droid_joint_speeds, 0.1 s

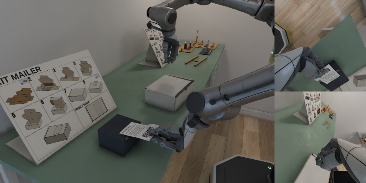R joints 105 29 -101 73 -72 97 -16, 599 -27 958, 5 19 -98, -26 -95 -20, 0, tips 18 46 134, 25 55 135, 6 53 135, -11 55 131. L joints 79 104 -113 114 -114 14 33, 528 477 871, 95 -20 -24, 23 -5 97, 0, tips 17 -43 134, 25 -54 135, 7 -55 135, -11 -51 132. Torso joints 659. Base. Camera 406 978 1282, 30 -84 -45, -94 -33 0

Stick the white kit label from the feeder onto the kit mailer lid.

[0.00, 0.00, 0.00, 0.01, 0.00, 0.00, 0.00, 1.00, 0.000, 0.000, 0.000, 0.000, 0.000, 0.000, 0.000, 0.000, 0.000, 0.000, 0.000, 0.000, -0.04, 0.61, -0.05, 0.32, 0.74, -0.05, -1.03, 1.00, 0.000, -0.001, -0.009, 0.000, 0.000, 0.000, 0.000, 0.000, 0.000, 0.000, 0.000, 0.000, 0.000, 0.000, 0.000, 0.00]
